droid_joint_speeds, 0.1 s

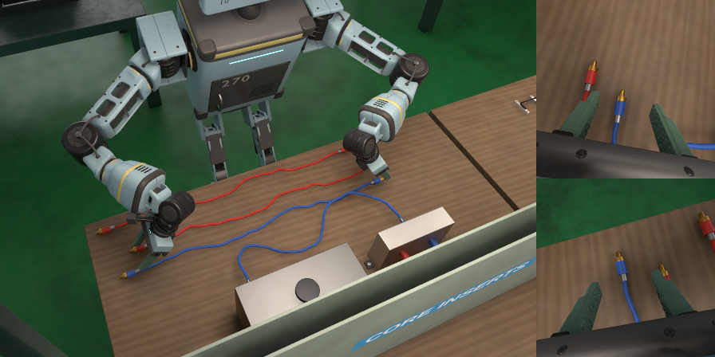R joints 89 59 -77 98 -131 108 127, 490 -479 904, -2 -60 -80, -100 3 0, 64. L joints 99 39 -91 103 -118 114 150, 484 295 905, 2 57 -82, 100 -2 0, 64. Torso joints 444. Base. Camera 1114 -410 2015, -53 26 -81, 40 92 3

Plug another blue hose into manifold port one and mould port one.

[-0.14, 0.04, -0.08, -0.23, -0.12, -0.36, -0.16, 0.73, 0.01, -0.06, -0.35, -0.13, 0.04, -0.29, 0.21, 0.73, 0.008, 0.000, 0.000, 0.00]
